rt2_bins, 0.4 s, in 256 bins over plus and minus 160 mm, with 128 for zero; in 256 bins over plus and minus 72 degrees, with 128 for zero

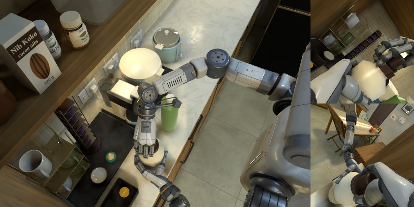R 434 105 269, 0 0 -100, -41 91 -1, 59, tips 15 12 124, 21 85 126, 4 86 125, -13 79 122, -28 81 109. L 431 110 187, 50 -87 1, -87 -50 -1, 96, tips 15 12 123, 21 -105 123, 4 -104 126, -13 -104 122, -28 -104 103. Camera 237 386 1087, 28 -46 -84, -87 -49 -2

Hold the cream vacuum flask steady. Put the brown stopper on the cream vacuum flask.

0 128 128 121 128 128 128 137 128 128 128 128 128 128 128 128 128 128 128 128 128 128 128 128 128 128 128 128 128 27 128 128 128 128 128 128 128 128 128 128 128 128 128 128 128
